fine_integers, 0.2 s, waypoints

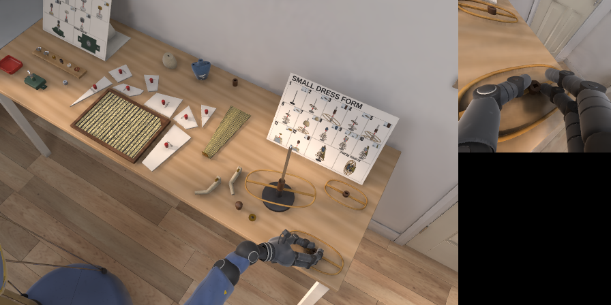R 952 -441 784, 84 -32 -44, -15 -92 37, 18, tips 0 -17 179, 15 26 178, -15 20 182. Base. Camera 487 -630 2087, 28 44 -85, 84 -54 0
95236,-44109,78400,23659,768,13640,1826,0,-1735,17875,1517,2636,17794,-1517,2045,18179,0,0,0

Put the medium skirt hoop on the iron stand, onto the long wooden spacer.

95263,-44166,79500,23672,795,13557,331,0,-1343,17720,1517,2625,17799,-1517,806,17777,-3,4,1
